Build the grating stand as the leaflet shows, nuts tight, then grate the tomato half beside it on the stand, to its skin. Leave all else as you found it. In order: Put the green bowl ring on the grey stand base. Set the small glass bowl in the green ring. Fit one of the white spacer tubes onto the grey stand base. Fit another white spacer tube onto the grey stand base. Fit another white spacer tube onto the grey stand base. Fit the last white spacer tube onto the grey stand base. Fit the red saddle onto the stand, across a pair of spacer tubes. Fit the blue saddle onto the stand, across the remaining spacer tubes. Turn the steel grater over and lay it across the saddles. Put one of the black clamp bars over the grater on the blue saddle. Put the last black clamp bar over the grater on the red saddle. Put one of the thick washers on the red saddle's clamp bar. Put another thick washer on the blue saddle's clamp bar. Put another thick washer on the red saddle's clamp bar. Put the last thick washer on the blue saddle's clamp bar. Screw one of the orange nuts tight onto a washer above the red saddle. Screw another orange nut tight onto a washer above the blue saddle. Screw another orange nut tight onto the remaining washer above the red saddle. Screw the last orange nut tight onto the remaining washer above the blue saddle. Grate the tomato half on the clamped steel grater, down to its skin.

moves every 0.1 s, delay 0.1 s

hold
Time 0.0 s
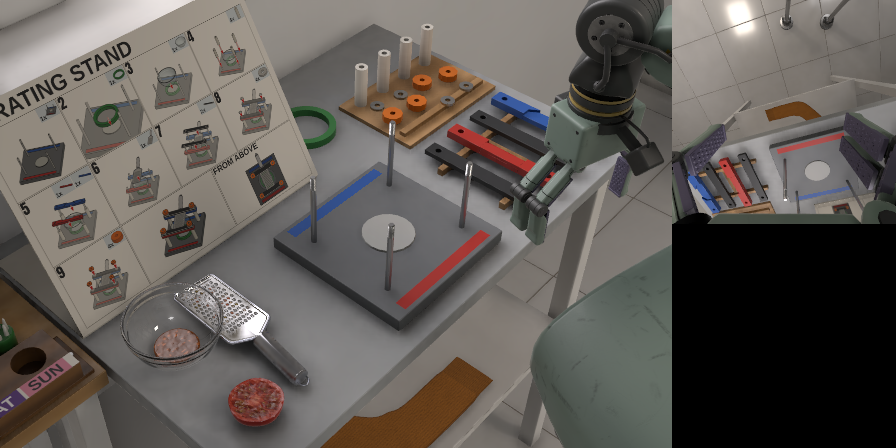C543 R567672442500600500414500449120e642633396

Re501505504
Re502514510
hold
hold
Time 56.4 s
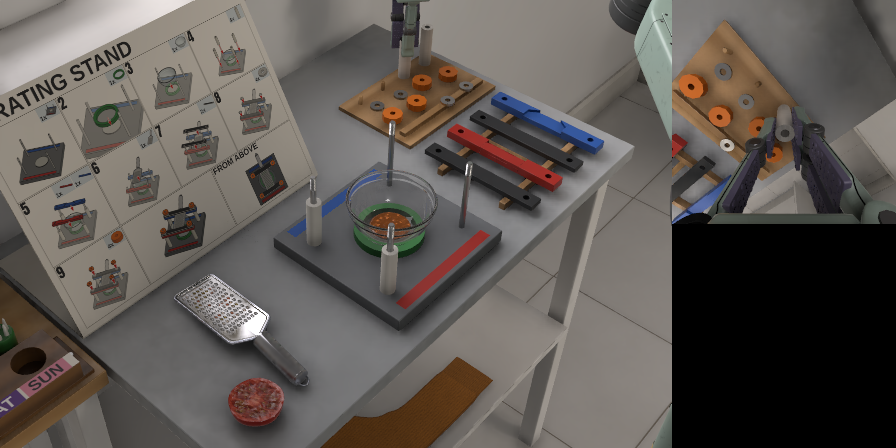C543 R529700575500600500490500599017e607653531

R500492500
R500483499
R500469496
R501460490
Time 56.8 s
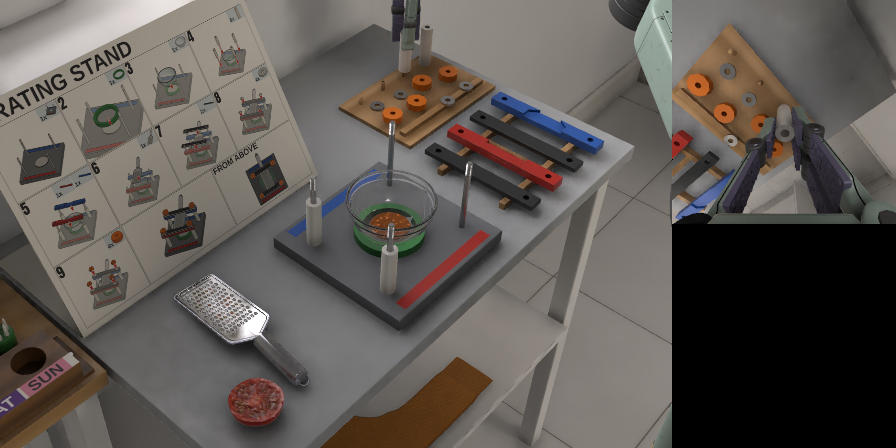C543 R529694574500600500489500599017e606650531

R503456478
R505460466
R507464456
R508470451
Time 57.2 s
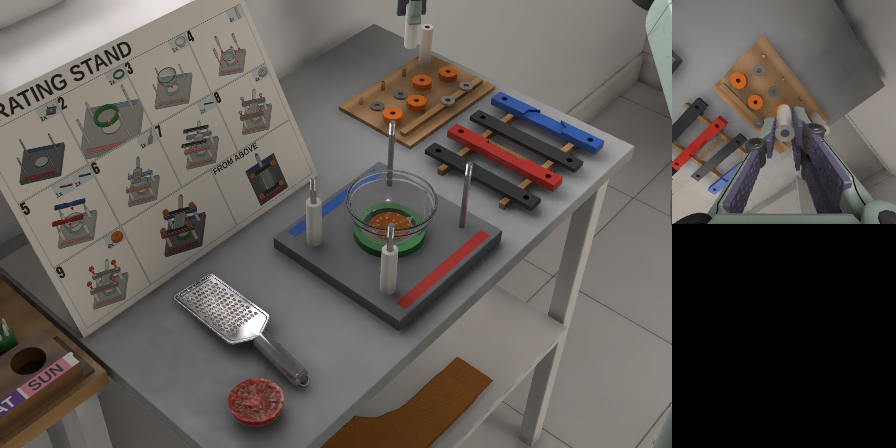C543 R531676561500600501490499599017e611641528

R507476448e517490496
R507479446
R508484446
R509487444
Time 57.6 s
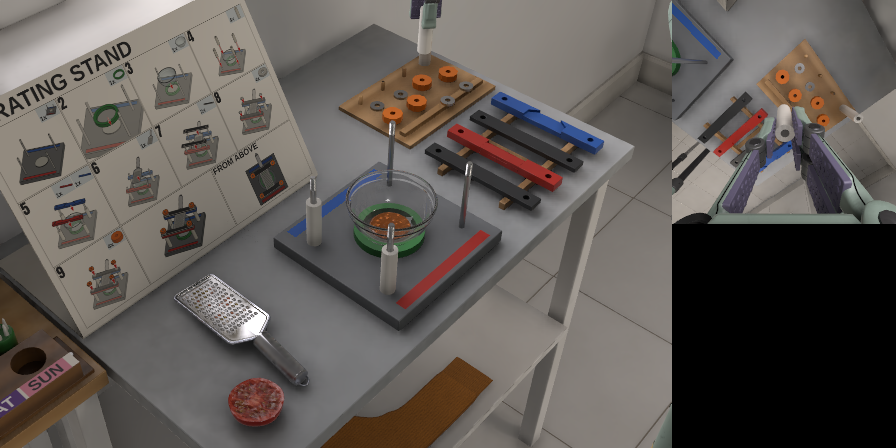C543 R534667539500600501490499599017e619636526

R509490442
R508494442
R508498442
R508499441
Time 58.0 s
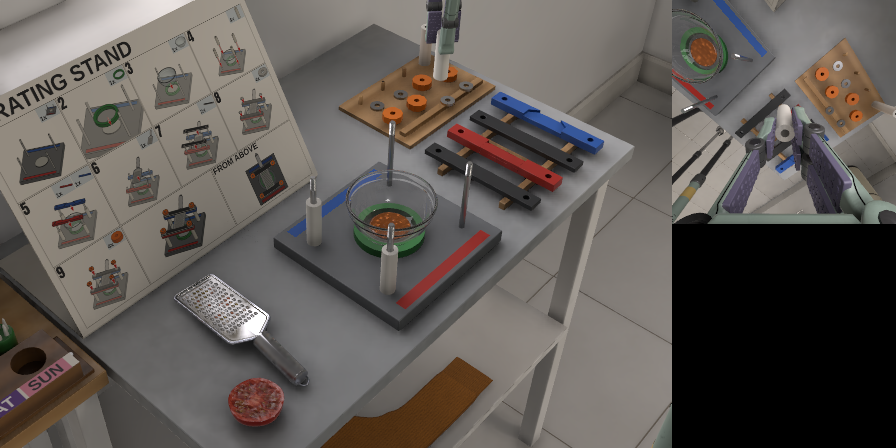C543 R538665515500600501489499599017e623632524

R508500442
R508500442
R508501443
R508502446
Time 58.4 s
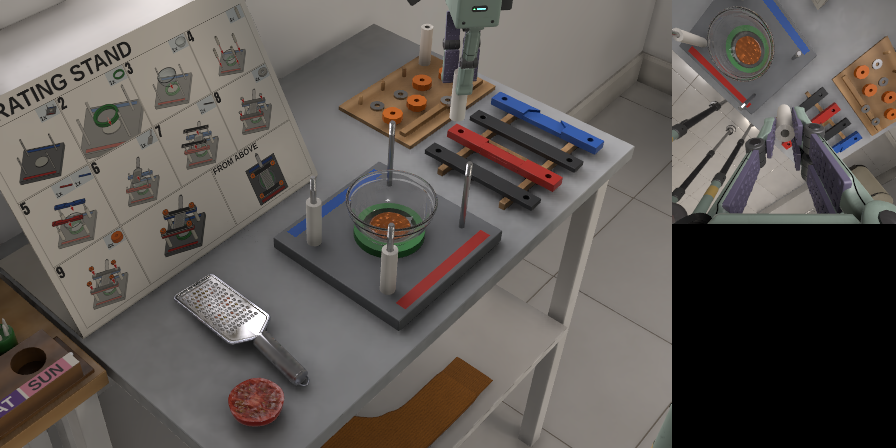C543 R542664491500600501490499599017e623627522

R506506460
R503510475
R501509488
hold
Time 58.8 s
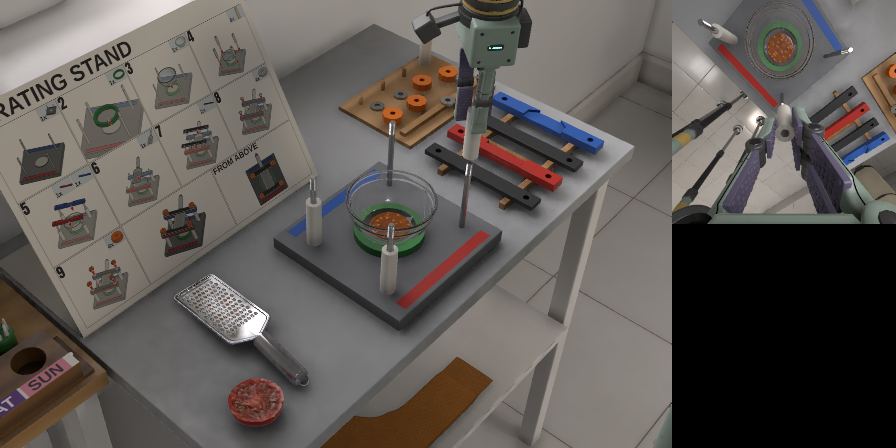C543 R543668479500600500489500599017e622625521

hold
R500500500
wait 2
R500501500
R500503500
R500505500
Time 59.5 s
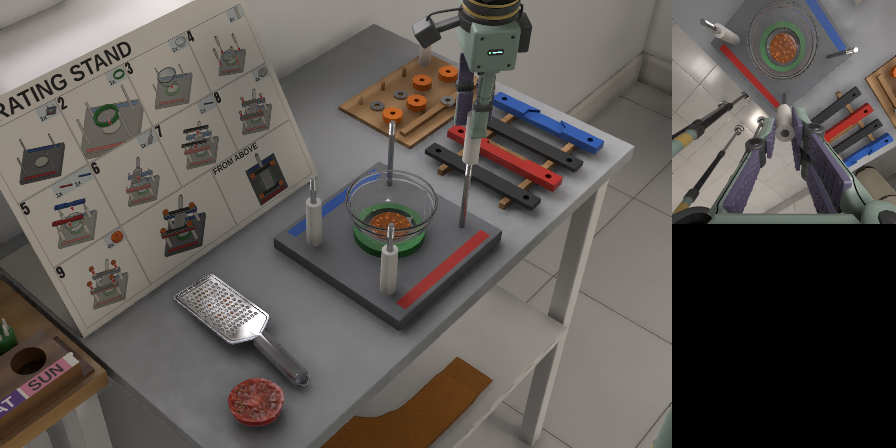C543 R543668479500600500489500599017e622625521

R500506500
R500506500
R500505500
R500505500
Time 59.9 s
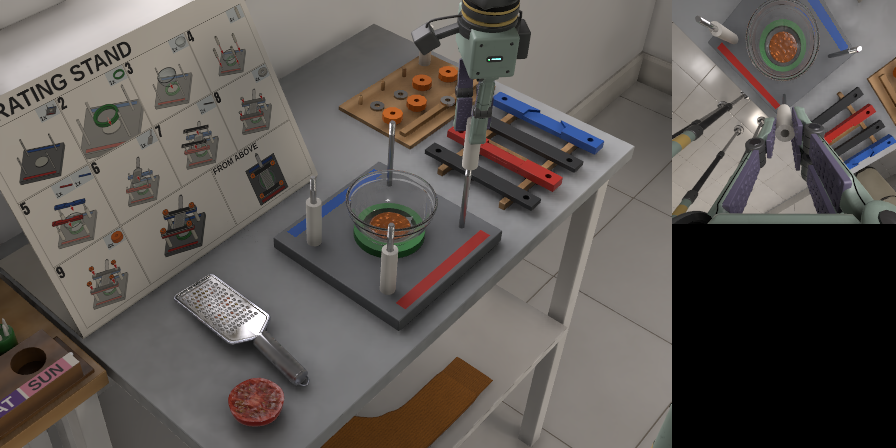C543 R543670479500600500490500599017e622626521

R500506500
R500506501
R500505501
R501505500
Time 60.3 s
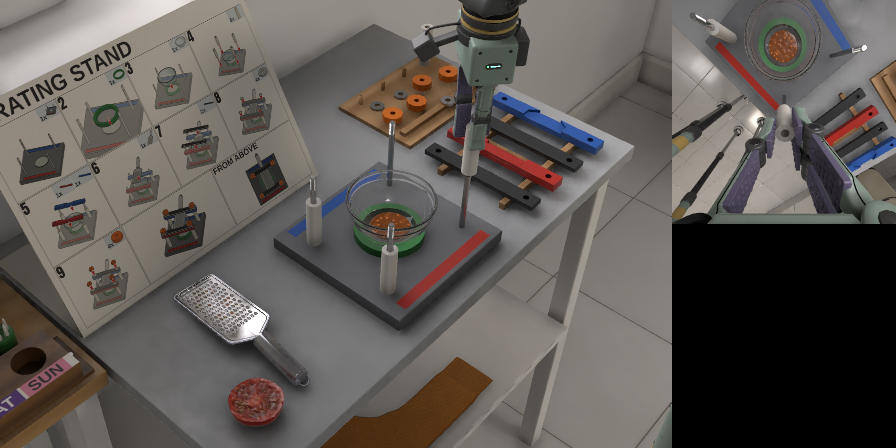C543 R543673479500600500489500599017e622627522

R501505499
R500504500
R500500500
hold
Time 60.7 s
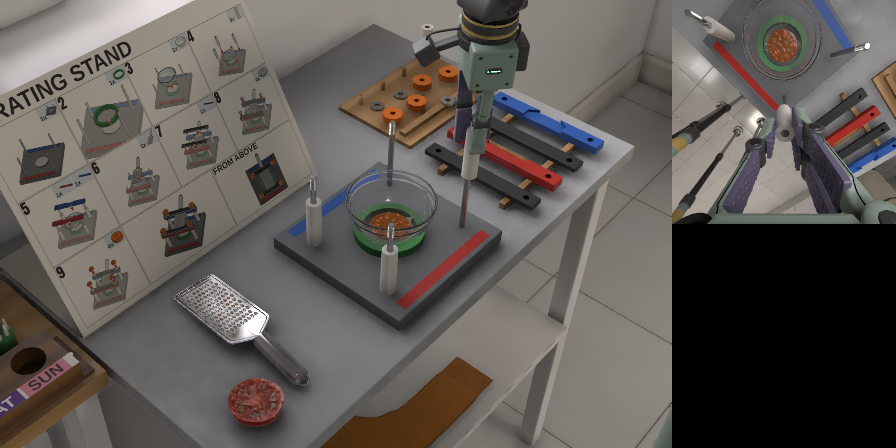C543 R544674479500600500490500599017e622627522

hold
hold
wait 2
R499501500e496505503
R498501500e494508505
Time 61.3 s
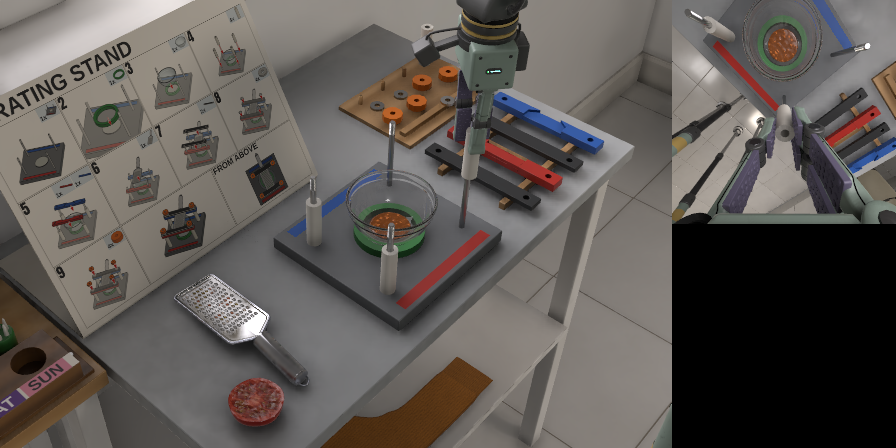C543 R544674479500600500490500599017e622628522

R498502500e493511506
Re494511506
R501501499
hold
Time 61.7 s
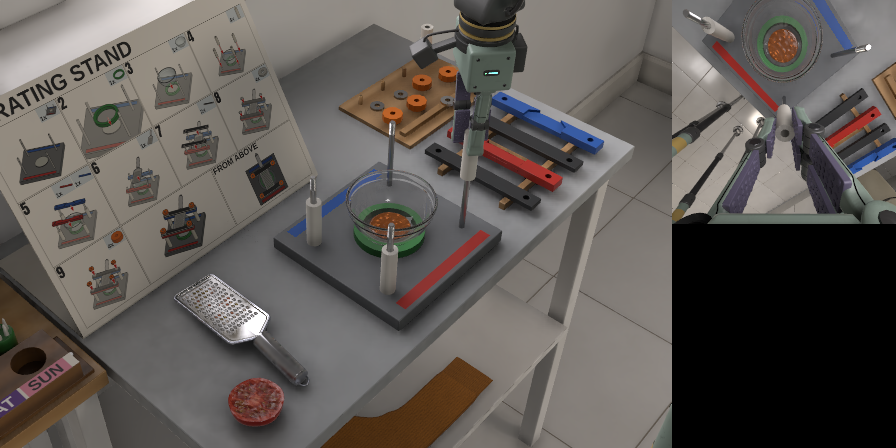C543 R543675479500600500490500599017e619632524

R501500500
R500500501
hold
R499501501
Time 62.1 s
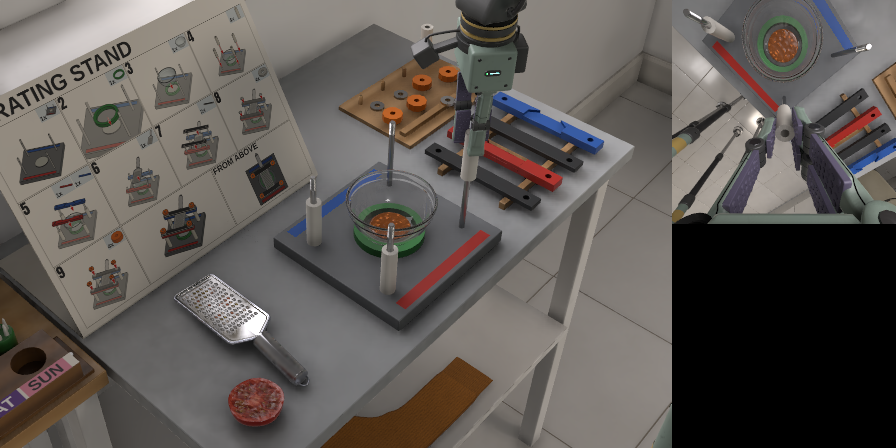C543 R543675479500600500490500599017e620632524

hold
hold
R500500500
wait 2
R500507500
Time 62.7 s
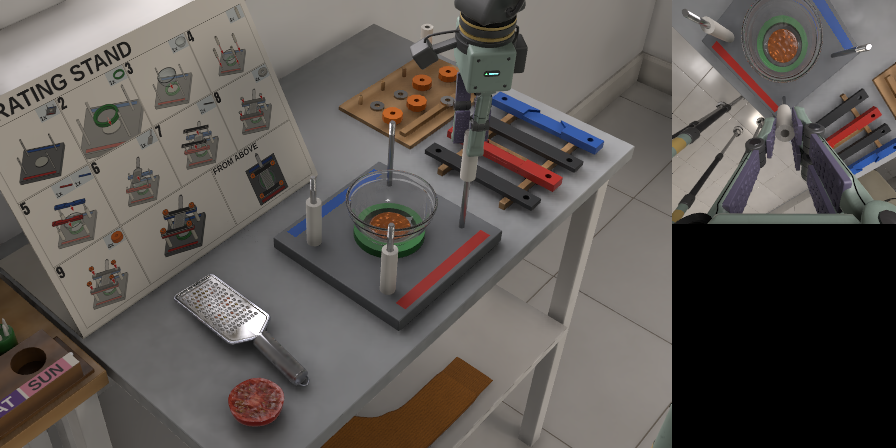C543 R543675479500600500490500599017e619632524

R500515499
R500524500
R500529500
R500532500
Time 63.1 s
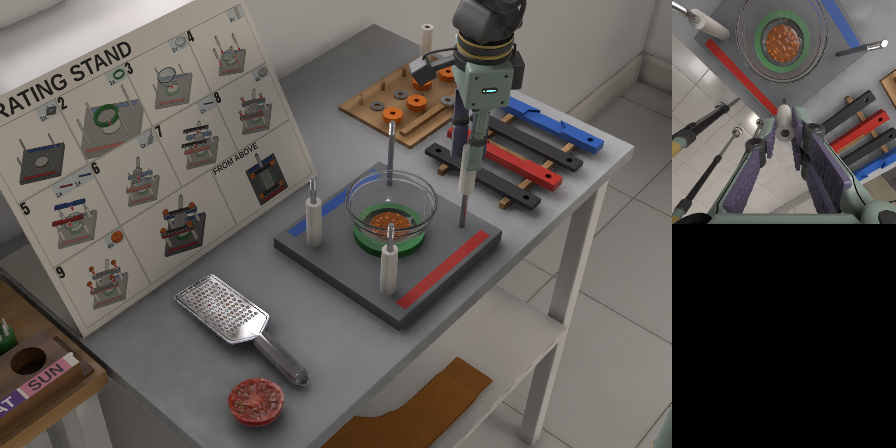C543 R543684479500600500489500599017e620635526

R500531500
R500526500
R500518500
R500512500
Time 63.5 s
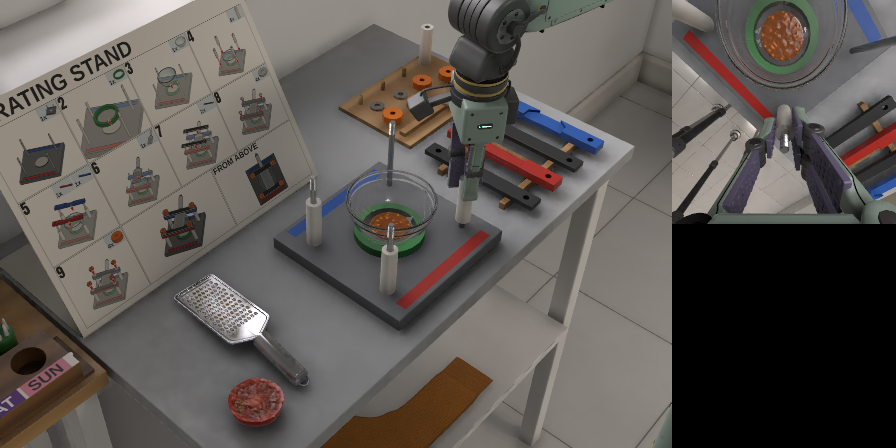C543 R543695479500600500490500599017e620639527

R500507500
R500504500
hold
hold
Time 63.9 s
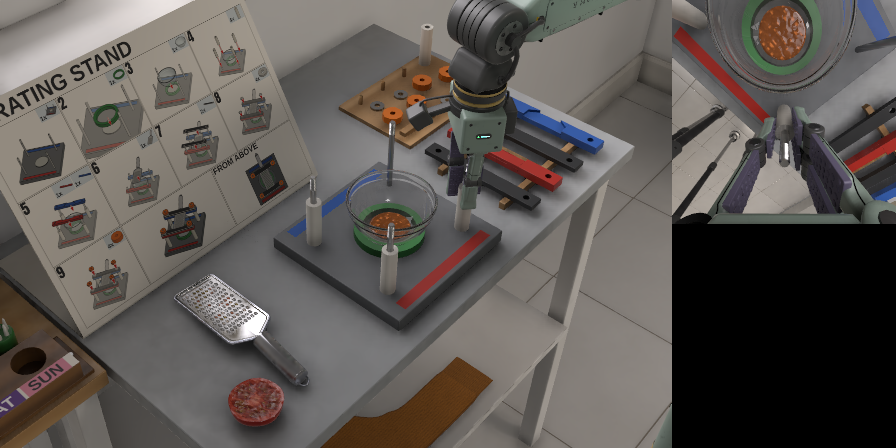C543 R543697479500600500490500599017e620640528

hold
hold
R500500500500500500517
hold
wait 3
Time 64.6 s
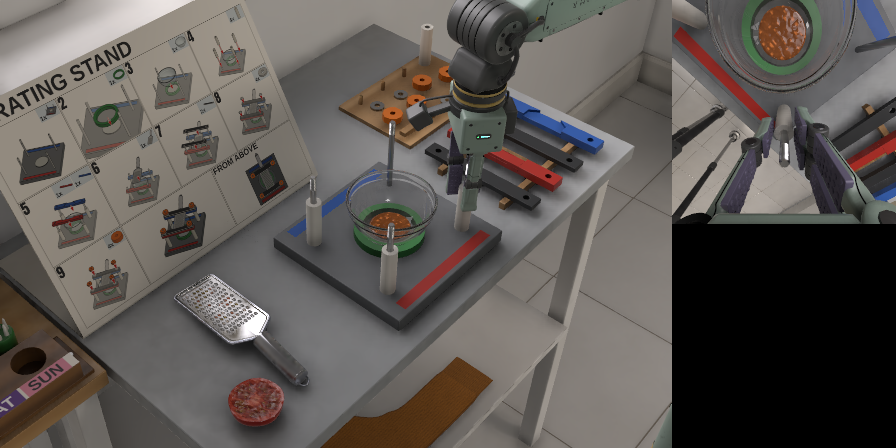C543 R543697479500600500490500599032e620640528

hold
R500496500
R500489500
R500478500
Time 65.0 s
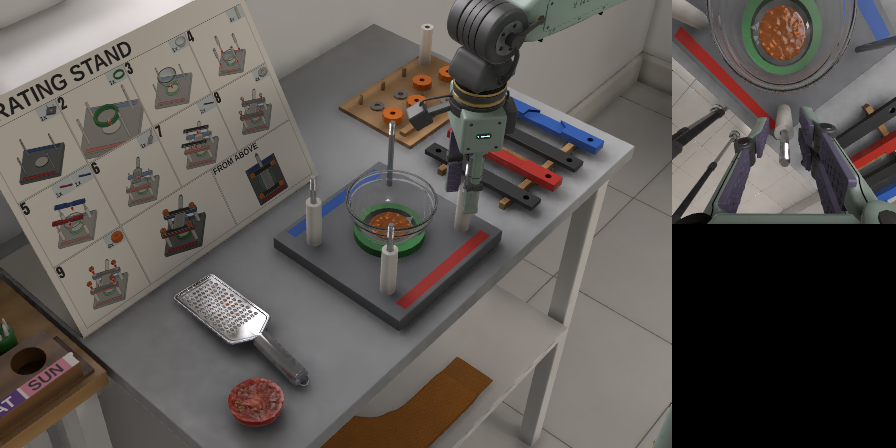C543 R543696479500600500490500599034e620639527

R500465501
R500459509
R499461523e506495497
R498471538
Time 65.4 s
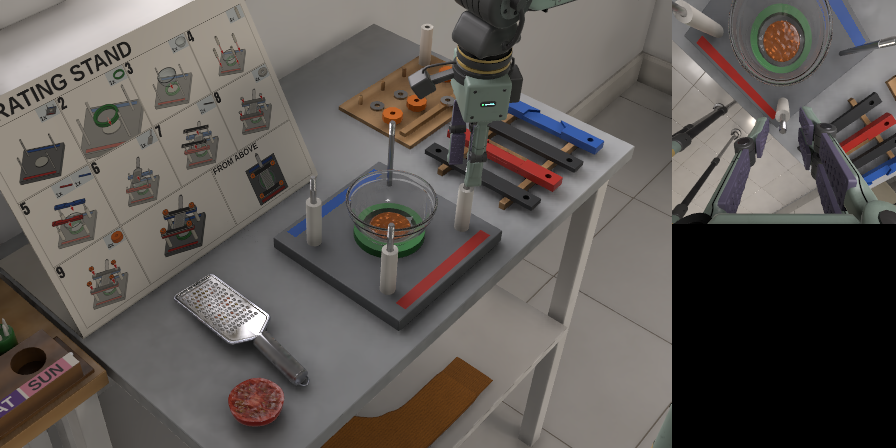C543 R543681482500600500489500599034e622635525

R497486549
R498496557
R498501557
R498501558e512497497
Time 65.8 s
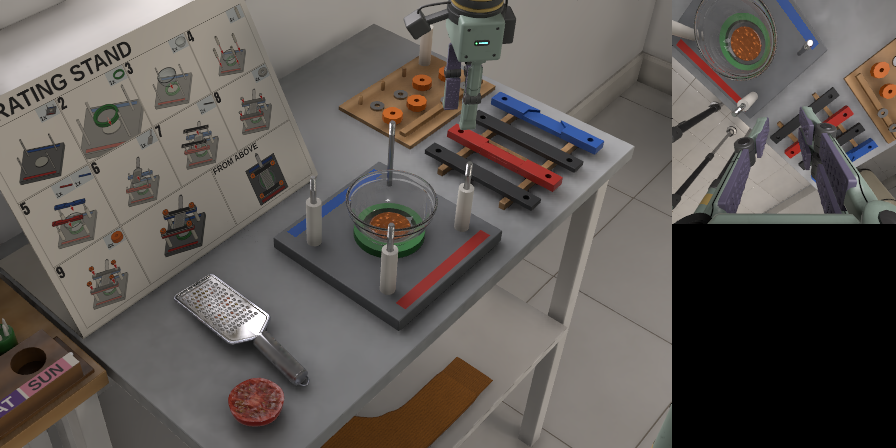C543 R542675502500600499490501599034e626640526

R497501559e509491495
R497501559e503499499
R497503558
R497505559
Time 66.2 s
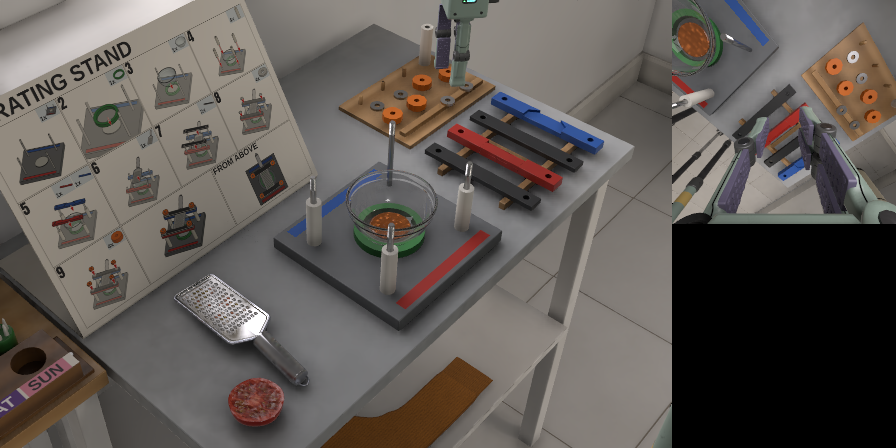C543 R541675523500600499490501599034e628638525

R498507558
R497510557
R497514556
R497517556
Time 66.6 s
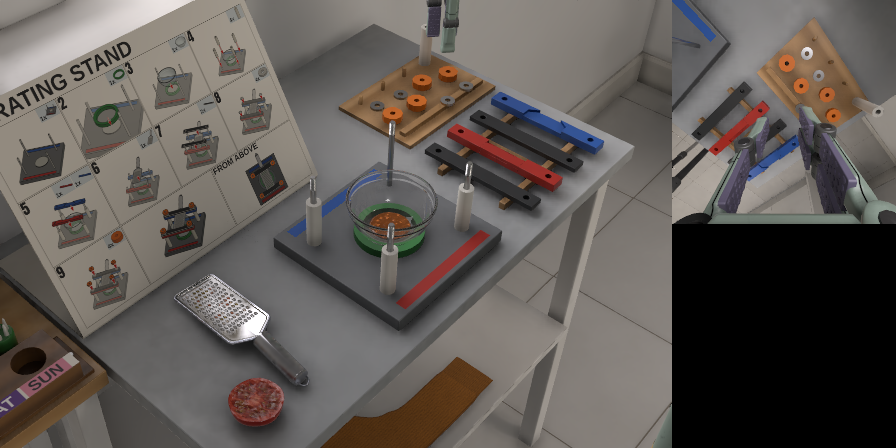C543 R540678550500600499490501599034e623643528

R497519556
R497520552
R498521550
R498519544
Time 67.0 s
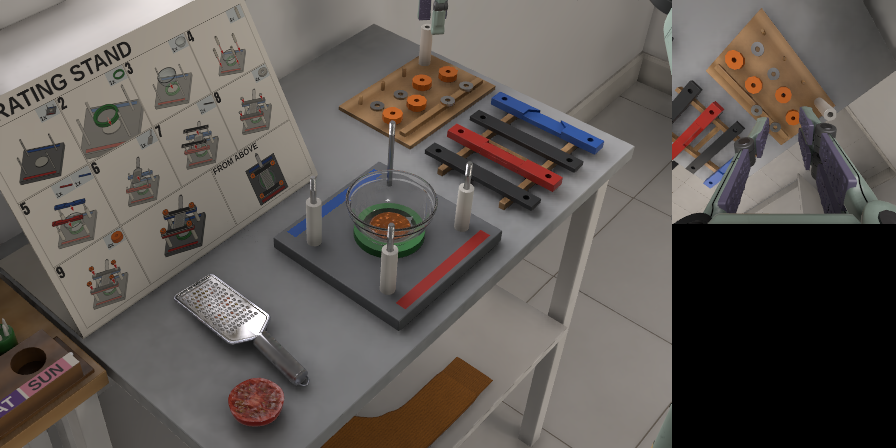C543 R539686572500600499490501599034e613647530

R498514532
R499509519
R499505509
hold
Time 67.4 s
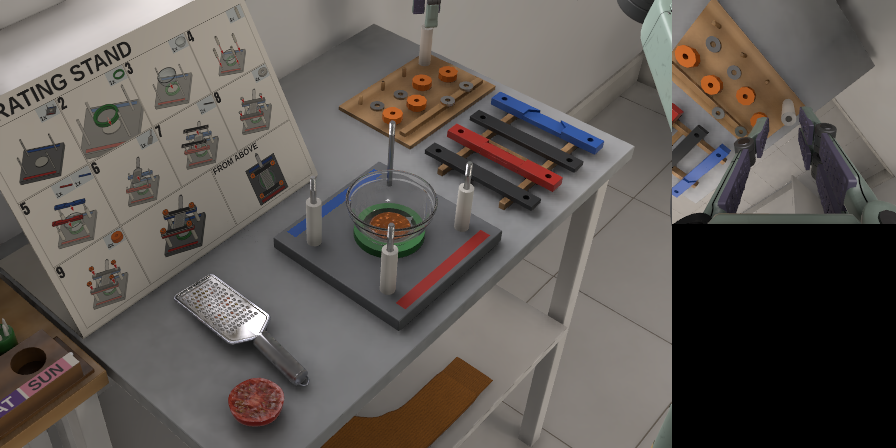C543 R538691584500600499490501599034e608649530

hold
hold
hold
R500504500
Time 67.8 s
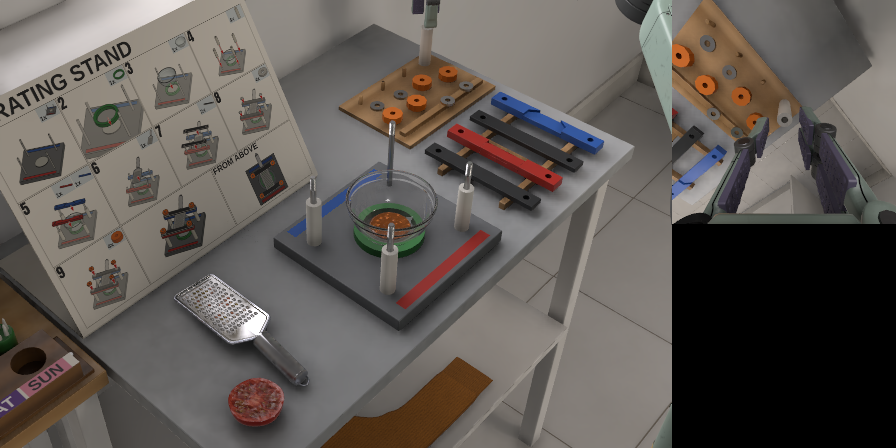C543 R538691584500600500490500599034e608649530

R500509500
R500515500
R500518501
R500517500
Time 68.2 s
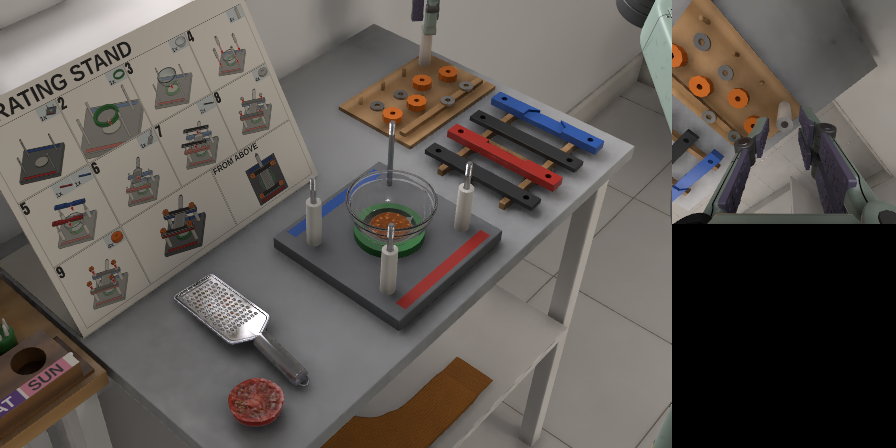C543 R538696584500600500490500599034e609652531

R500513500
R500506500
R500502500
hold
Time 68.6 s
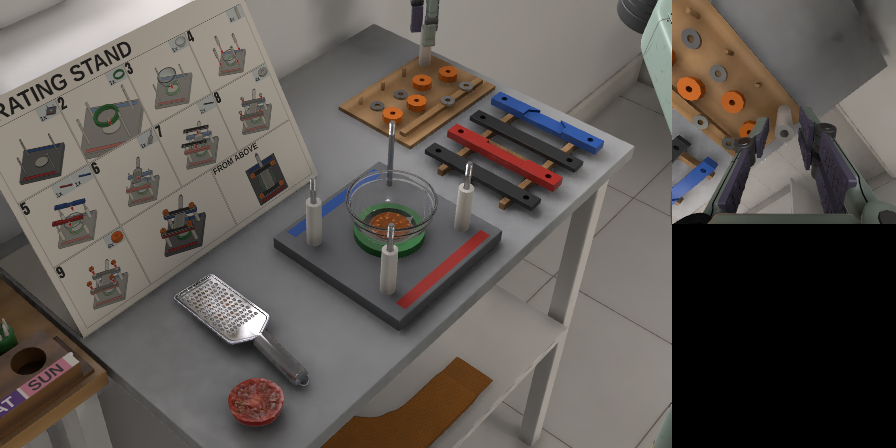C543 R538700584500600500490500599034e610653531

R500500500500499500466
hold
hold
hold
hold
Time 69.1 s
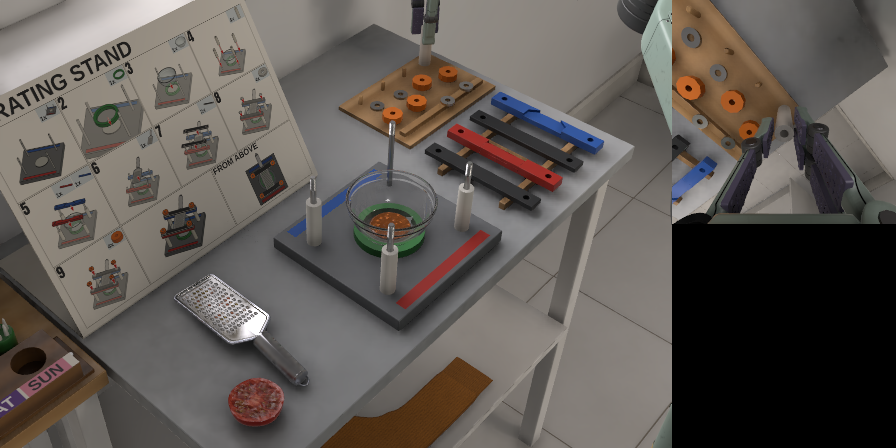C543 R538700584500600500489500599018e610653531

hold
hold
hold
hold
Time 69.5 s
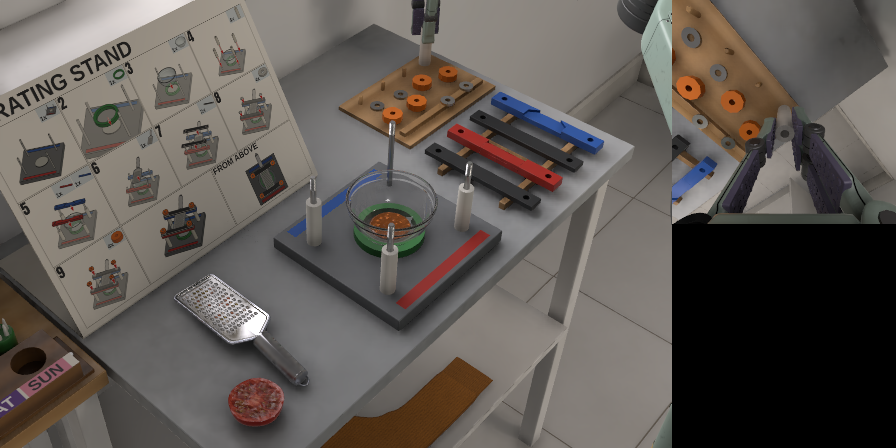C543 R538700584500600500489500599017e610653531

hold
R500494500
R500485500
R499473498
R499464494
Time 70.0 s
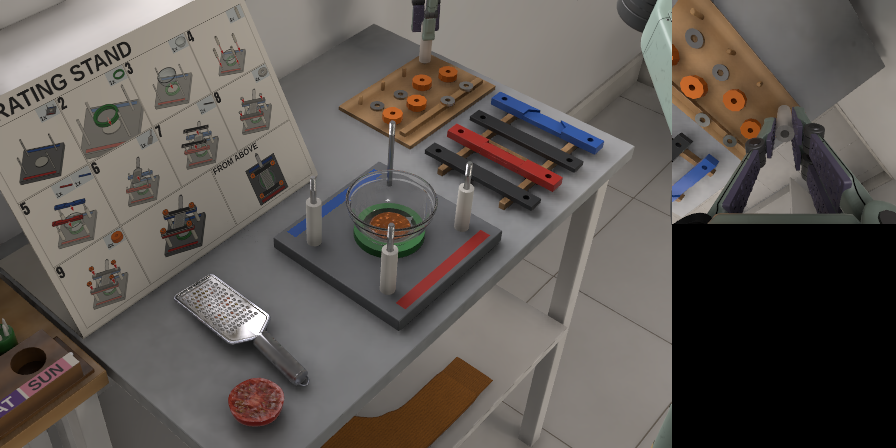C543 R538697584500600500489500599017e609652531

R497459484
R494458474
R492463465
R491469458
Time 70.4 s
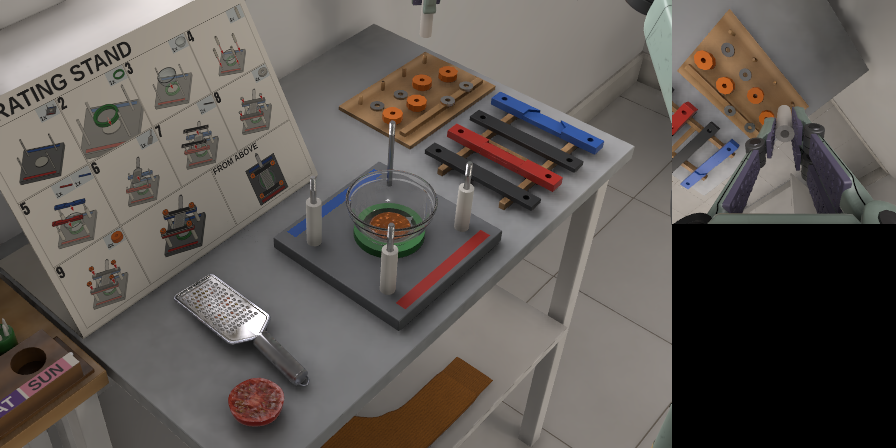C543 R536679576500600500489500599017e610642529

R489474453
R489478451
R489482451
R488485450
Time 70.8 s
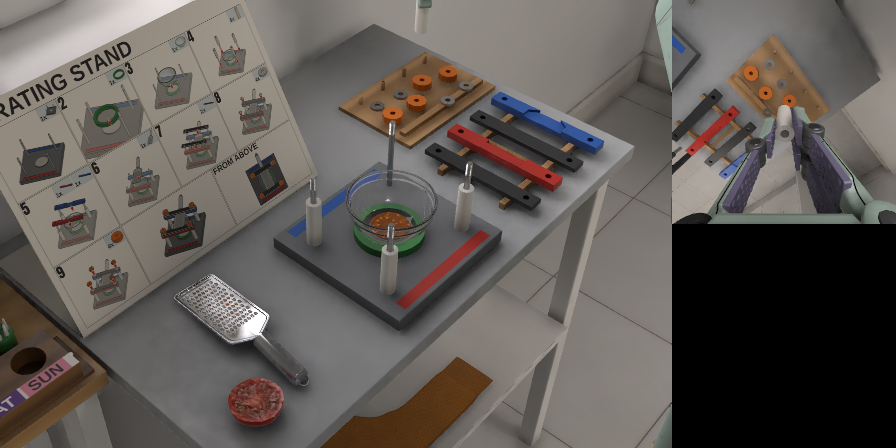C543 R532669557500600501489499599017e612636526

R488489448
R487492447
R488496448
R487499447
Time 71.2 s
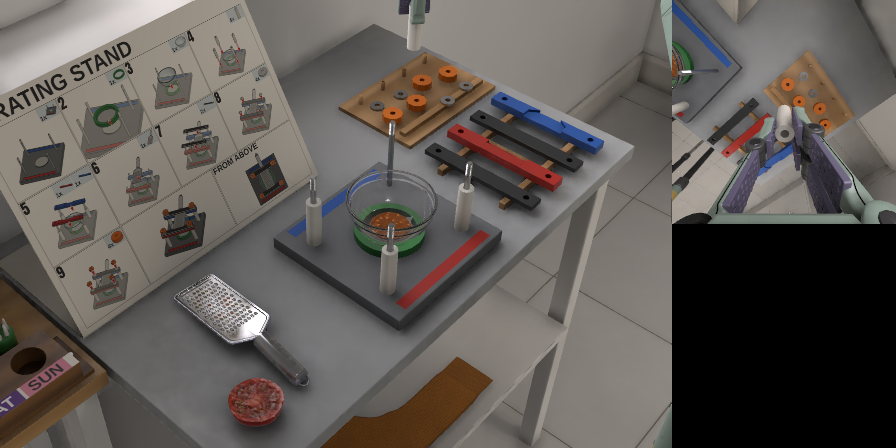C543 R527664535500600501489499599017e612632525

R488500448e491497499
R488500447
R488500449
R489501454
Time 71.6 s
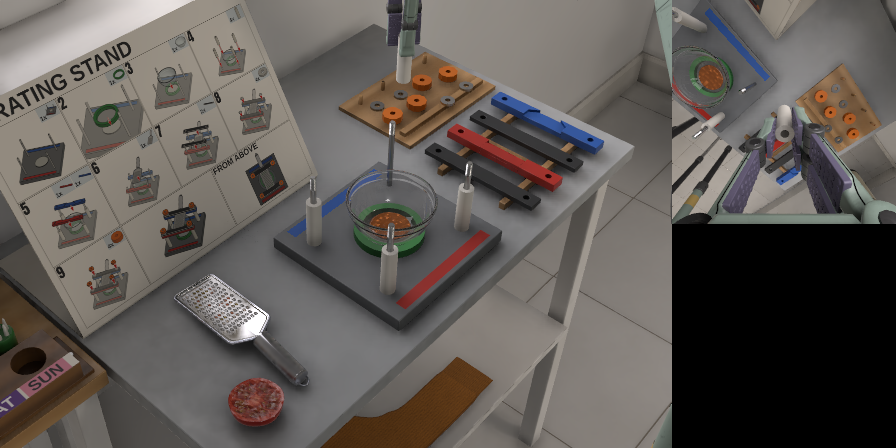C543 R523664513500600501489499599017e607629524

R492506466
R495511481
R497509492
R499504497
